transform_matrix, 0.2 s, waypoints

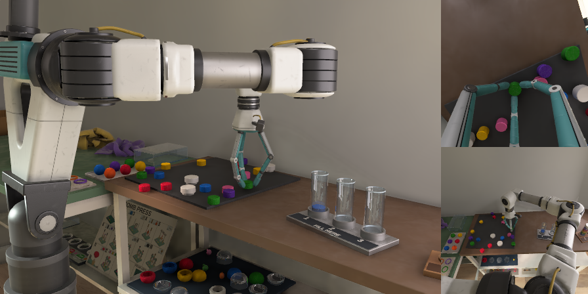R 559 -57 29, 0 0 -100, -60 80 0, 27, tips 0 -19 199, 18 10 199, -18 10 199. Base. Camera -293 -916 388, 64 73 -21, 75 -66 0
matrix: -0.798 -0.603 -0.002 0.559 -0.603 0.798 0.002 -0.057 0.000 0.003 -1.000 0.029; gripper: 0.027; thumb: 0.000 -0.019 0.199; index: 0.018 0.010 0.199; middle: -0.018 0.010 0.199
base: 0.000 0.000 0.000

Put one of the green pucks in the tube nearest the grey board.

matrix: -0.798 -0.603 -0.002 0.557 -0.603 0.798 0.002 -0.087 0.000 0.003 -1.000 0.058; gripper: 0.012; thumb: 0.000 -0.017 0.198; index: 0.013 0.007 0.198; middle: -0.013 0.007 0.198
